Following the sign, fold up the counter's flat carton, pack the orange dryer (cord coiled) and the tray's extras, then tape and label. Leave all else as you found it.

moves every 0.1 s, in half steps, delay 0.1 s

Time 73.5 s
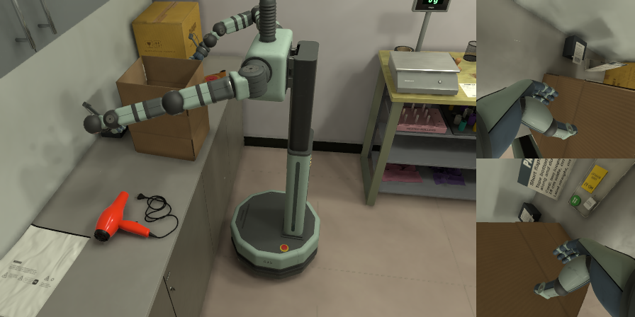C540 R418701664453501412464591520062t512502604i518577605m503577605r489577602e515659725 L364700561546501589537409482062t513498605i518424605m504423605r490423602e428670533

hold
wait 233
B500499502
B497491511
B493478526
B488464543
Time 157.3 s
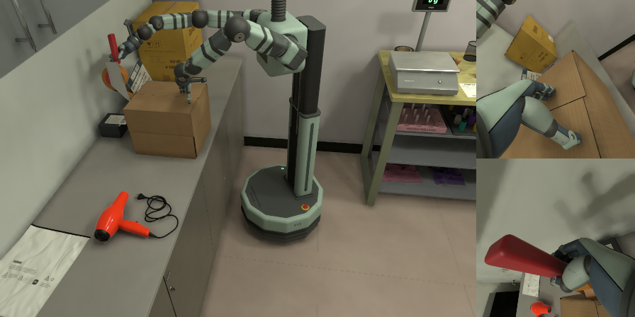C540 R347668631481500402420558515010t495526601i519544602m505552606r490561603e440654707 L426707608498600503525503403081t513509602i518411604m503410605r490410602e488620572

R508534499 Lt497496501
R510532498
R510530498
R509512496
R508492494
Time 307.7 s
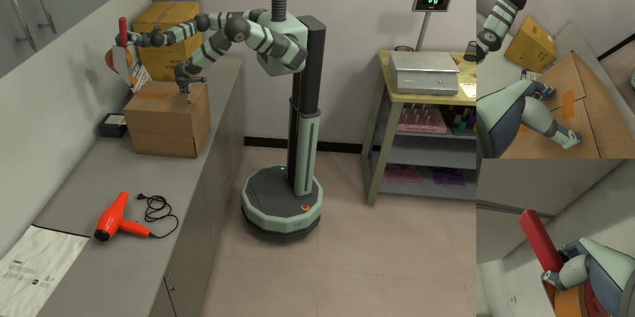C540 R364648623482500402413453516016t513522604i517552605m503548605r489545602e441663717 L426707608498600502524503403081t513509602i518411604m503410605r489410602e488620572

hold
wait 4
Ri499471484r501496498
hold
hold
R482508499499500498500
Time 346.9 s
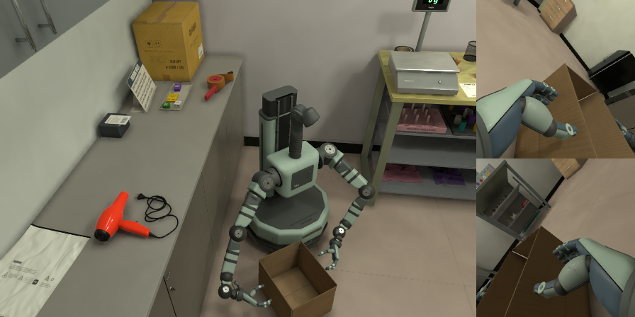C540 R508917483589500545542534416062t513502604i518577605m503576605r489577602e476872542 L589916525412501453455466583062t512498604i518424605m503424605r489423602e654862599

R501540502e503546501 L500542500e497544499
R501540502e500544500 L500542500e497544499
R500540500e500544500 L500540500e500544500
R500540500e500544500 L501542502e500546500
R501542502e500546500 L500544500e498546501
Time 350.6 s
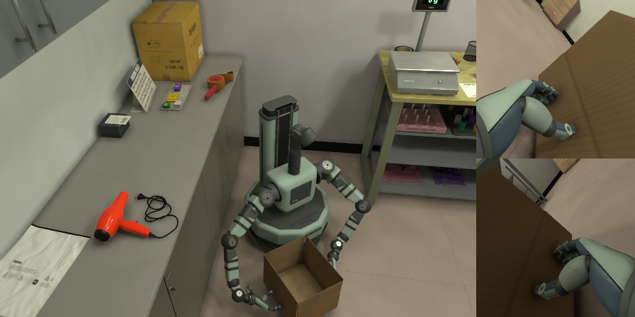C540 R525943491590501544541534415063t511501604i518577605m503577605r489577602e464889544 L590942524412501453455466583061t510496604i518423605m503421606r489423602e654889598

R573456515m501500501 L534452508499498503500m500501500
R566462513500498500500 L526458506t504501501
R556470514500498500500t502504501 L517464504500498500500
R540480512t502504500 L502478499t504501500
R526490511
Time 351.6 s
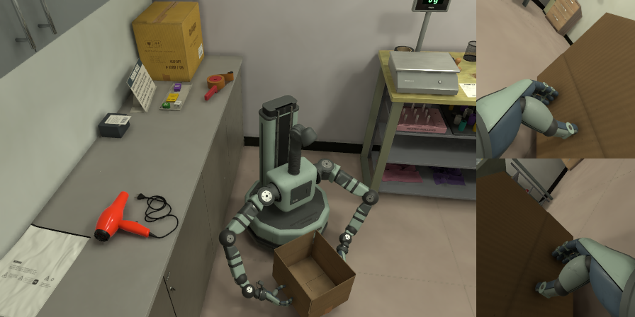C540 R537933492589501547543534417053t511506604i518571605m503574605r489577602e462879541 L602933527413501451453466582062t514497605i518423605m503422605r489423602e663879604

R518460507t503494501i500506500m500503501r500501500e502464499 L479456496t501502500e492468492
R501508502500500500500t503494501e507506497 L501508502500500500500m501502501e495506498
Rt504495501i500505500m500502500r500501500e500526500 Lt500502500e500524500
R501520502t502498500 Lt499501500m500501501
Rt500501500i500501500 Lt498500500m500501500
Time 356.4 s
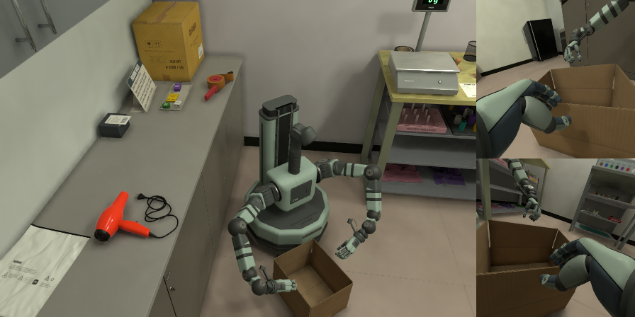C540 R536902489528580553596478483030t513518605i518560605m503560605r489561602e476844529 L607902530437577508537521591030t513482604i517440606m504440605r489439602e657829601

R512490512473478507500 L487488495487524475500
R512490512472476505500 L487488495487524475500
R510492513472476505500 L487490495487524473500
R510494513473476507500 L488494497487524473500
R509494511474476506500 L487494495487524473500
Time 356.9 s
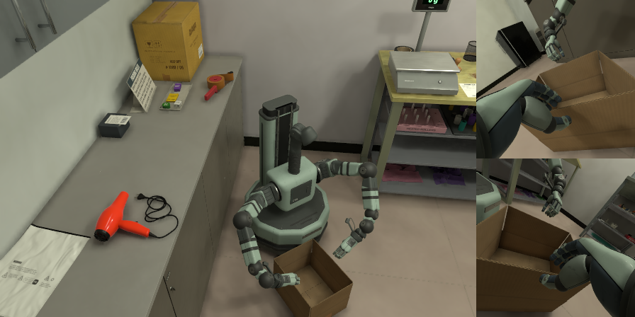C540 R538900491514592536598482508030t513518605i518560605m503560605r489561602e483832530 L604900529459591510560519577030t513482604i517440606m504440605r489439602e647821597

R509496511474474506500 L485496495488524472500
R507498512474474505500 L483496496488524472500
R506498510472474505500 L485498495487524475500
R506500508474474505500 L485500495487524475500
R505502507474474505500 L485502495487524475500
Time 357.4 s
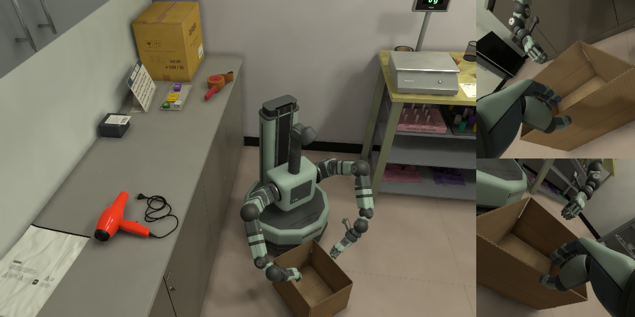C540 R540900493503599514594492534030t513518605i518560605m503560605r489561602e492821532 L601900527484599506579509561030t513482604i517440606m504440605r489439602e636815594

R505504507477478503500 L486502497490520476500
R504502505482482503500 L488502498492516482500
R502500504
L498500501497504497500
L500498500
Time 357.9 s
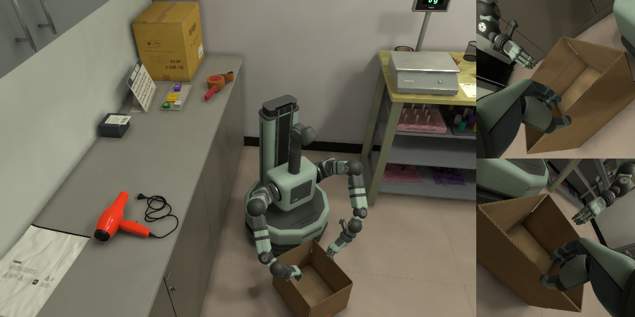C540 R541901494500600500587500548030t513518605i518560605m503560605r489561602e500815534 L599900526500600500587500549030t513482604i517440606m504440605r489439602e626811592

L500498500500500500500
hold
hold
R500508500 L500508500
R502518499 L500518500
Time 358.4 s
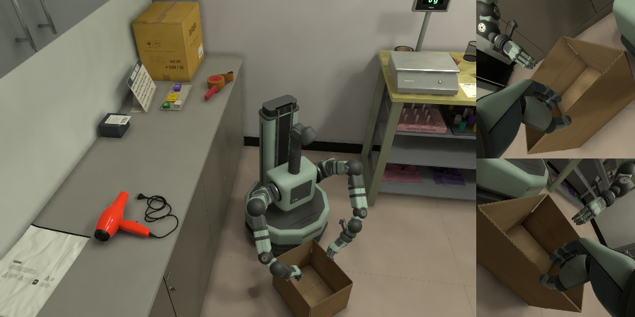C540 R541902494500600500588500548030t513518605i518560605m503560605r489561602e500815534 L599901526500600500588500548030t513482604i517440606m504440605r489439602e626812591

R504530498500498500500 L499530498500498500500
R505536496e504524483 L499534498
R505538496 L498540496
R503536497 L498538496
R501532497498498501500 L499532498
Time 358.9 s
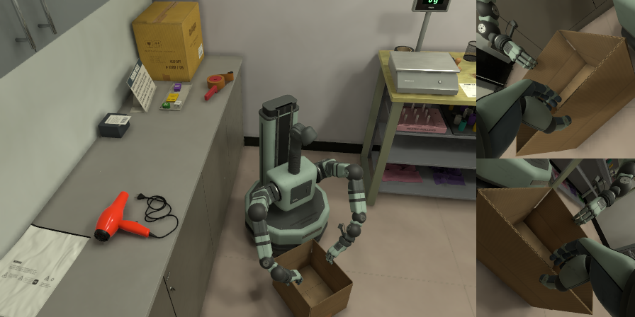C540 R542910493500600500587500549030t513518605i518560605m503560605r489561602e501820531 L598909525500600500587500549030t513482604i517440606m504440605r489439602e626816588

R501524497 L500524500
R502512499 L500512500
hold
hold
hold
hold
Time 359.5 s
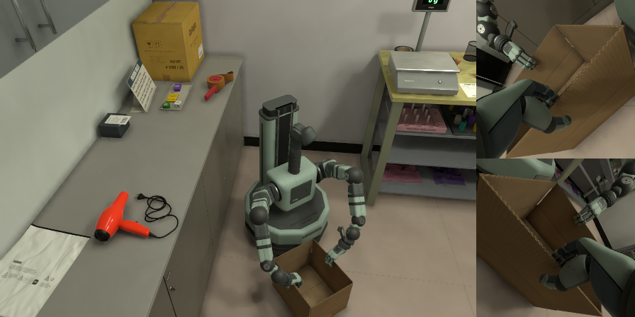C540 R542915492500600500587500550030t513518605i518560605m503560605r489561602e502823528 L598913525500600500587500549030t513482604i517440606m504440605r489439602e626819586

hold
L500498500
hold
L500498500500498500500
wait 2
Rt500502500i500498500m500498500r500498500 Lt500498500i500502500m500501500r500502500
Rt500505500i500495500m500495500r500495500 Lt500495500i500506500m500504500r500506500
Rt500505500i500495500m500495500r500495500
Rt500505500i500494500m500495500r500495500 Lt500496500i500506500m500504500r500506500
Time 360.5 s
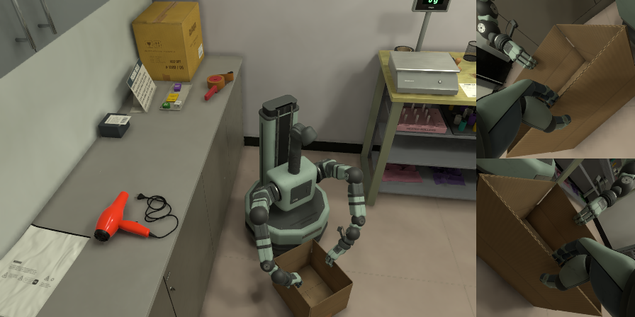C540 R542914492500600500587500550024t513521605i518558606m503557605r489558602e502823529 L598913525500600500587500550024t513479604i517443606m504442605r489442602e626819586

Rt500505500i500494500m500495500r500495500 Lt500496500i500506499m500504500r500506500
Ri500494500m500495500r500495500 Li500506499m500504500r500506500
Rt500504500i500494500m500495500r500494500 Lt500497500i500505500m500504500r500506500
Rt499504500i500494500m500495500r500494500 Lt500496500i500504500m499504500r500506500
Rt499505500i500494500m500495500r500494500 Lt500496500i500504500m499504500r500506500
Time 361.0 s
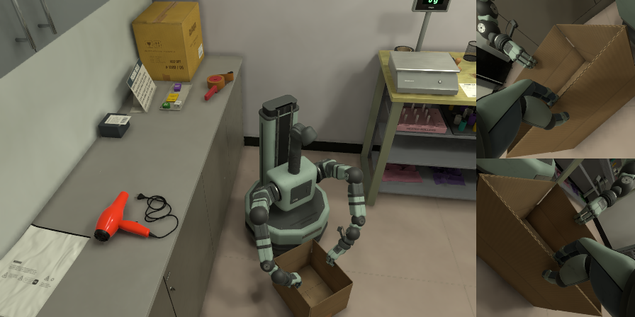C540 R542915492500600500587500550010t513527605i518549606m504550605r489550602e502823529 L598913525500600500587500550012t513474604i517451605m504448605r489451603e626819586

Rt500505500i500494500m500495500r500494500 Lt500496500i500505500m500504500r500506500
Rt500505500m500494500r500495500 Lt500496500i500504500m500504500r500502499
Rt500505500 Lt500496500i500504500m500505500
Rt500504498i500496498m500499499r500495499 Lm500505500
Rt501509496i499494497m500499498r501498499 Lt500501500i500501500m500505500
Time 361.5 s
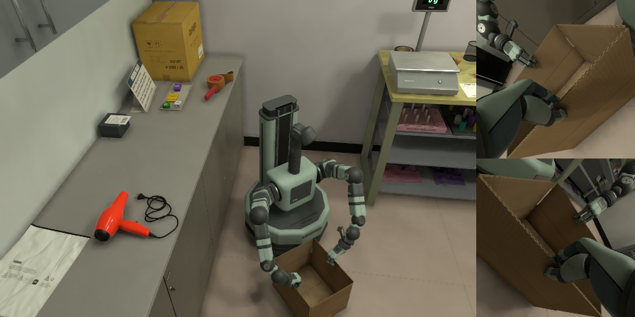C540 R542914492500600500587500550001t512531605i518544606m503544606r489544603e502823529 L598913525500600500587500550002t513470605i518456606m503454605r489455602e626819586

Rt502514494i499492497m500498498r501497499 Lt500496499i500503499m500500499
Lt501490497i500506498m500500499
Lt501485495i499508497m500501499r501501500
Lm500502499
Li499509496m501503498
Lr500502499
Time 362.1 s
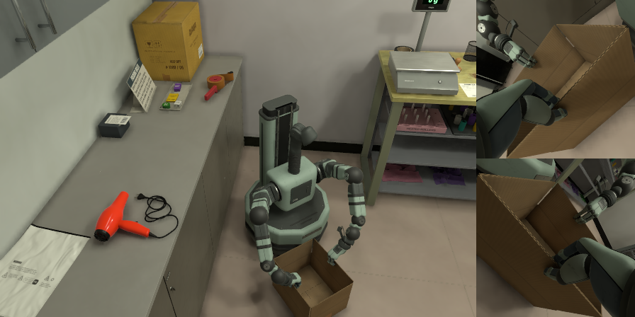C540 R542915492500600500587500550000t513531604i518543606m503544605r489543603e502823528 L598913525500600500587500550000t513468604i518457606m503456604r490455602e626819586

Lm500503499
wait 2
R500490500 L500490500
R500480500 L501480502
R501466502 L503468501
R503456503 L505458502
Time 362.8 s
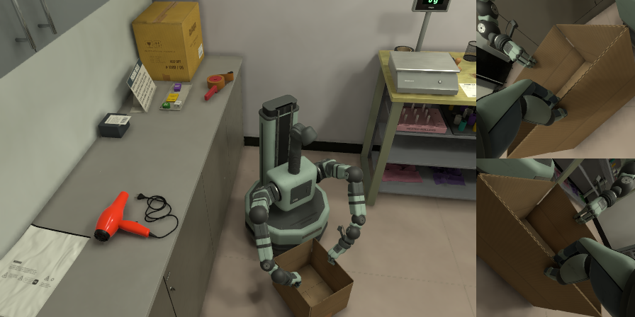C540 R542912492500600500587500550000t513531604i518543606m503544605r489543603e502822529 L598911525500600500587500550000t513468604i518457606m503456605r490456602e626818586

R512442502 L512444502
R518434501 L516434502
R520430502 L520430502
R521430504t501513495r500496498 L520430502
R521430504 L520430502
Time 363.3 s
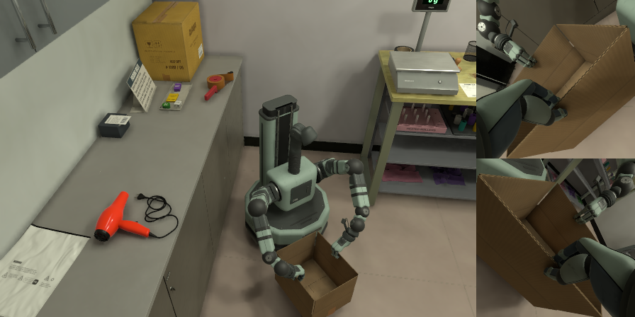C540 R546897493500600500587500550000t513531604i518543606m503544605r489543603e501815534 L602896525500600500587500550000t513468604i518457605m503456605r490456602e627811593

R520430502 L520430500
R520430502 L520432500
R520432502 L520434502
R517442504 L519442503
R513456501 L514456503
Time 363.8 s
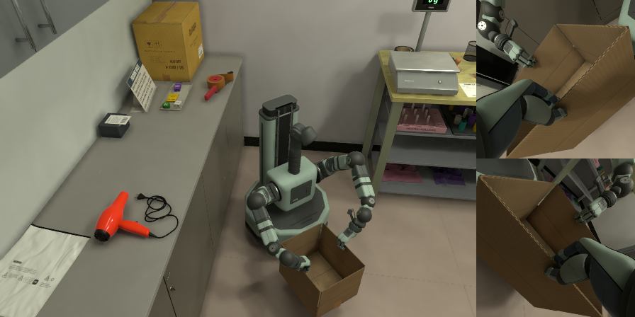C540 R551880493500600499587500550000t512531604i518543606m503544605r489542603e500810538 L607879525500600500587500550000t513468604i518457605m503456605r490456602e629805600

R507476501 L507474501
hold
hold
hold
R500496500
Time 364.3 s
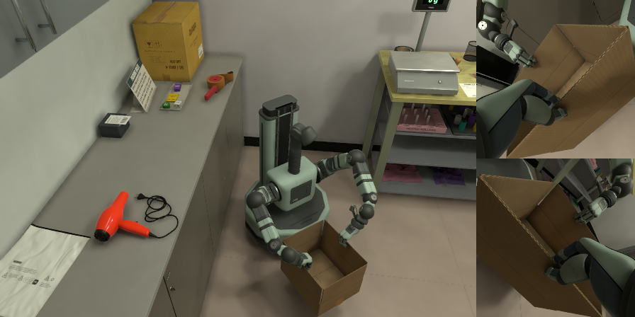C540 R552876493500600500587500550000t512531604i518543606m503544605r489542603e499809539 L609874526500600500587500550000t513468604i518457605m503456605r490456602e630803602

R500490500 L500492500
R501484502e497490499 L500486500e506490500
R501476502e497480499 L501476502e506480500
R501470502e501472497 L501470502e504472498
R501466502e501468497 L501466502e499468498
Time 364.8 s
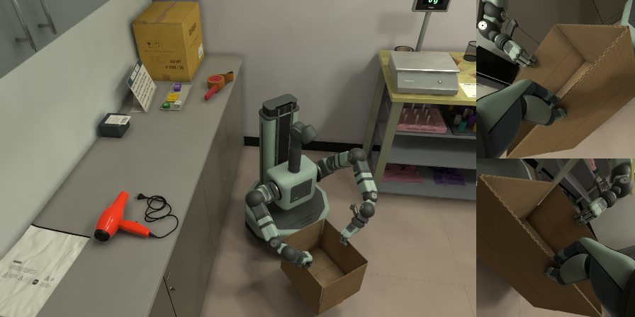C540 R552872493500600500587500550000t512531604i518543606m503544605r489542603e499807539 L609871526500600500587500550000t513468604i518457605m503456605r490456602e631801602

R501458502e501462497 L501458502e499462498
R499450503e499460498 L499452503t502487495i499509497m501502499e500458500
R498444501e499458498 L501446502e501458502
R500448500e499460498 L501448502e502458499
R501452502e501460497 L501452502e502458499
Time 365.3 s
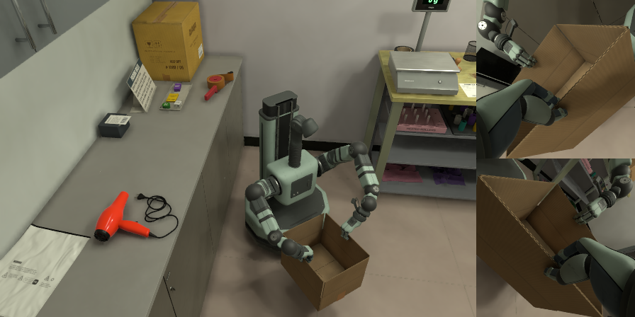C540 R552860493500600500587500550000t512531604i518543606m503544605r489542603e499796540 L609859526500600500587500550000t513468604i518457606m504456605r490456602e630791603

R501456502t500513495m500499499r501496498e501460497 L500456500e501460497
R501456502e503460497 L500456500e501460497
R501456502e501460497 L501458502e501460497
R501456502500502500500e501460497 L499456503e501460497
R501456502e501460497 L501456502e501460497
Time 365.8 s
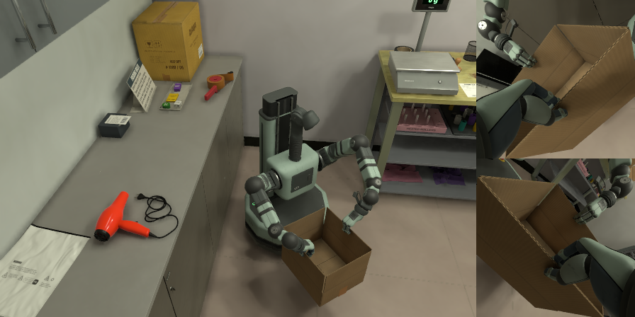C540 R552849493500600500587500550000t512531604i518543606m503544605r489542602e499785540 L609848526500600500587500550000t513468604i518457606m504456605r490456602e631780603

R499456503e503460497 L501454502e501460497
R499456503e503460497 L501458502e501460497
R501456502e501462497 L501458502e501460497
R501458502e500462496 L501458502e501460497
R501454502e500462496 L501454502e501460497
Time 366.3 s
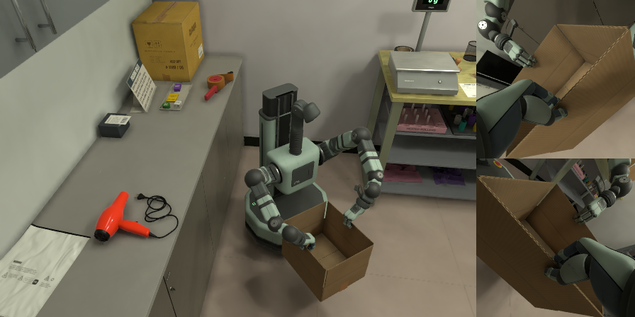C540 R552838493500600500587500549000t512531604i518543606m503544605r489542602e499774540 L609837526500600500587500550000t513468604i518457606m504456605r490456602e631769603

R501454502m501500500e501460497 L499454503e501460497
R501454502e501460497 L499456503e501460497
R499456503e501462497 L501458502e501460497
R499456503e501462497 L501458502e501462497
R501458502e501462497 L501458502e501462497
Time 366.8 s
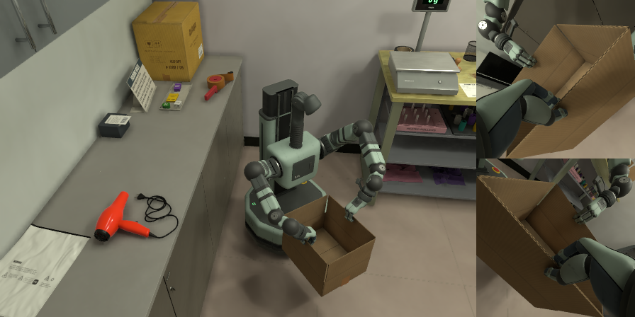C540 R552827493500600500587500549000t512531604i518543606m504544605r489542602e498763540 L609826526500600500587500550000t513468604i518457606m504456605r490456602e630758603

R501458502e502462495 L501458502e501460497
R501456502e502460495 L501456502e501460497
R501456502e503460497 L501458502e501460497
R501454502e501460497 L499454503e501460497
R501456502e501462497 L499456503e501460497
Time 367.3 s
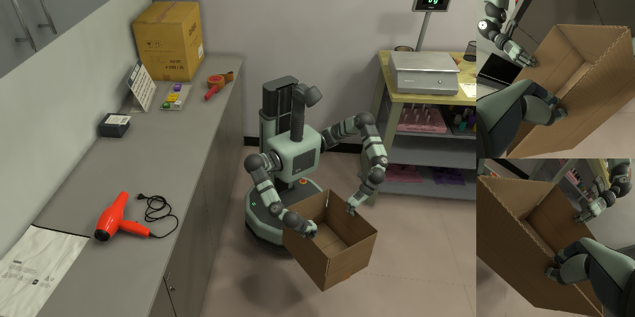C540 R552816493500600500587500549000t512531604i518543606m504544605r489542602e499752540 L609815525500600500587500550000t513468604i518457606m504456605r490456602e630747603

R499456503t501513495m499500500r502495498e500462496 L501456502e501460497
R499456503e501462497 L501456502e501460497
R501458502e503462497 L501458502e501462497
R501456502m500497498e503462497 L501458502e501462497
R501456502e501462497 L501456502e501462497
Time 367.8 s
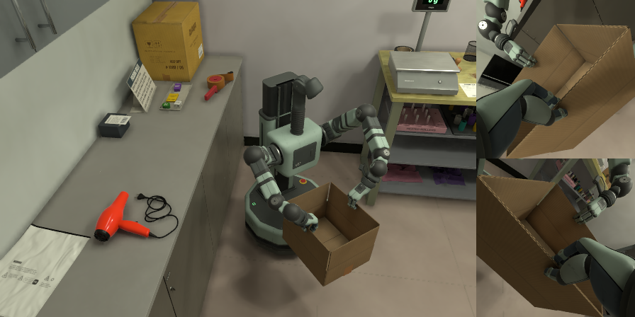C540 R552806493500600500587500549000t512531604i518543606m503544605r490542603e498741540 L609804525500600500587500550000t513468604i518457606m504456605r490456602e630736603

R501456502e501462497 L501456502e501460497
R500458504e500462496 L499458503e501460497
R499456503m500499500e503460497 L501458502e501460497
R501452502e501460497 L502454504e501460497
R501454502e502462495 L502456504e501460497
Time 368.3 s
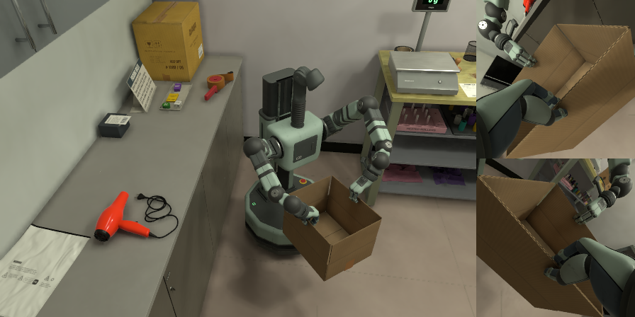C540 R552795493500600500587500549000t512531604i518543606m503544604r490542603e498731540 L609794525500600500587500550000t513468604i518457606m504456605r490456602e630725603

R502456504e500462496 L499456503e502460499
R501458502e502462495 L499456503e503462497
R501458502e502462495 L501458502t503486495m500501499e503462497
R499462503e502462495 L501462502e502462495
R500468504e504464494 L501470502e501464493
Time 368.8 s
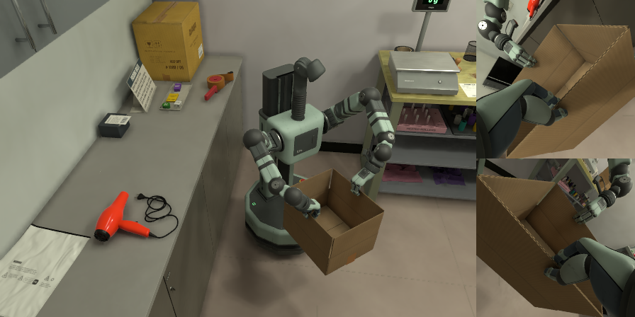C540 R552783493500600500587500549000t512531604i518543606m503544604r490542603e499717539 L609782525500600500587500550000t514468604i518457606m504456605r490456602e631712603

R501476502e504474494 L502476504e500474496
R501482502e502486495 L502484504e500486496
hold
L499494503
hold
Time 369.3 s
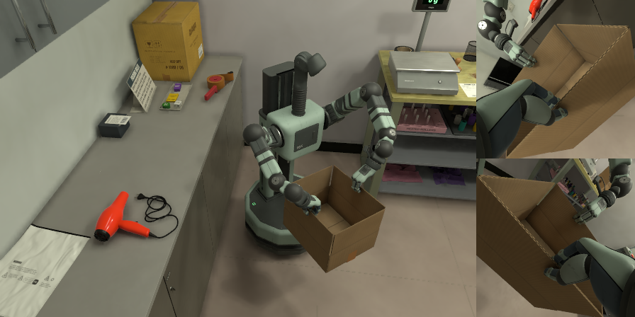C540 R552780493500600500587500549000t512531604i518543606m503544604r490542603e499713539 L609779525500600500587500550000t514468604i518457606m504456605r490456602e630708602

Rt502513495i499494497m500498499
hold
hold
R502494504 L501496502
R502488504e502496495 L501490502e503496497
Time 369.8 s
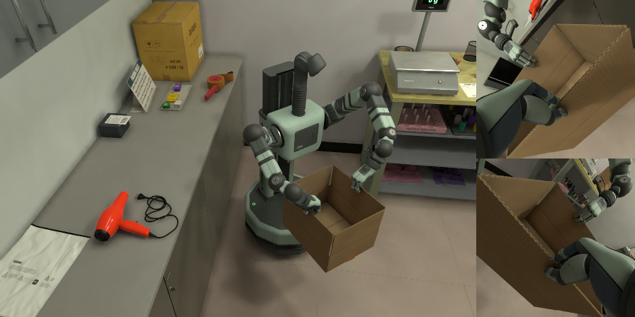C540 R552780493500600500587500549000t513531604i517543605m503543604r490542603e499713539 L609779525500600500587500550000t514468604i518457606m504456605r490456602e630708602

R501482502e502488495 L501482502e503486497
R499476503e502480495 L502474504e501478497
R499470503e500474496 L500470504e501474497
R501462502e501468497 L500464504e501468497
R502454504e500464496 L501456502e501462497
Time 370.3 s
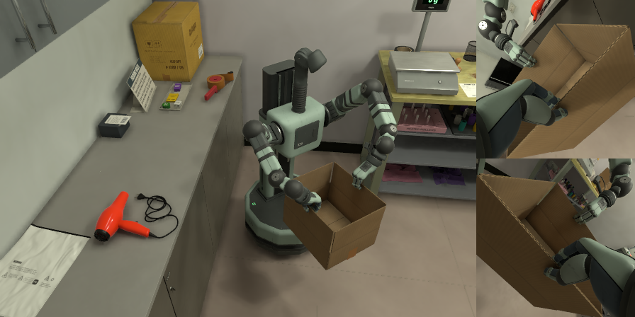C540 R552774493500600500587500550000t513531604i517543605m503543604r490542603e499709539 L609773525500600500587500550000t514468604i518457606m504456605r490456602e630704602

R502448504e501460497 L501450502e501460497
R502444504e501460497 L501444502e502458499
R499448503e501460497 L499448503e502458499
R499454503e500462496 L502454504e501460497
R501456502e502462495 L502458504e501460497
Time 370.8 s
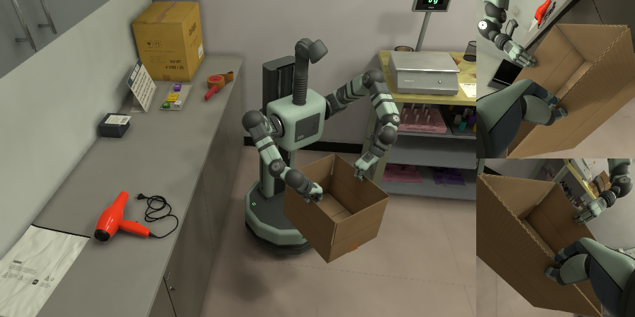C540 R552762493500600500587500550000t513531604i517543605m503543604r490542603e498698540 L608761525500600500587500550000t514468604i518457606m504456605r490456602e630692603

R502456504e502462495 L501456502e503460497
R502456504e503460497 L499456503t502487495m500501500r500502499e503460497
R500454504e503460497 L502454504e501460497
R500452504e500462496 L502454504e501460497
R501454502e500462496 L501456502e501462497
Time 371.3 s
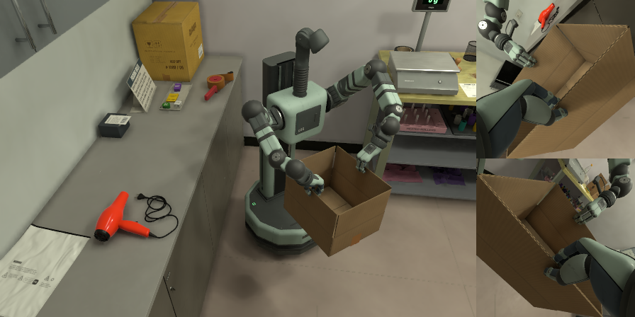C540 R552751493500600500587500550000t513531604i517543605m503543604r490542603e499687540 L609750525500600500587500550000t514468604i518457606m504455605r489456602e630681603

R501458502t501513496i500495498e502462495 L499456503e500460496
R501456502e502462495 L499454503e501460497
R500456504e503462497 L502456504e501460497
R500454504e503462497 L502456504e503462497
R502456504e502462495 L502458504e503462497
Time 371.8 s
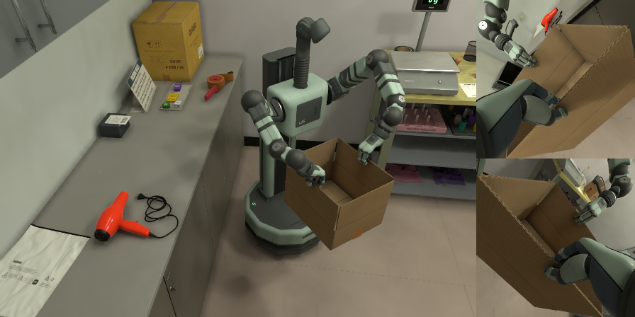C540 R552740493500600500587500550000t513531604i517543605m503543604r490542603e498676540 L609739525500600500587500550000t514468604i518457606m504456605r489456602e630670603

R501456502e500462496 L500456504e503462497
R500458504e500462496 L499458503e500462496
R500456504e502462495 L501456502e500462496
R502456504e502462495 L502458504e500462496
R502456504e502462495 L502458504e503462497
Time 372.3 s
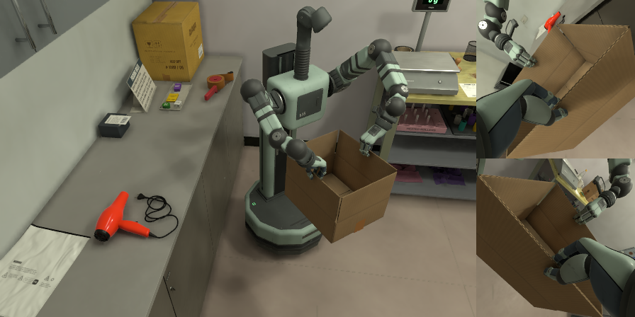C540 R552729493500600500587500550000t513531604i517543605m503543604r490542603e498665540 L609728525500600500587500550000t514468604i518457606m504456605r489456602e630659603

R502454504e502462495 L502454504e503460497
R499454503e502462495 L500454504e501460497
R499456503e502462495 L500456504e501460497
R500454504e502462495 L500456504e503462497
R502456504e502462495 L501456502e503462497
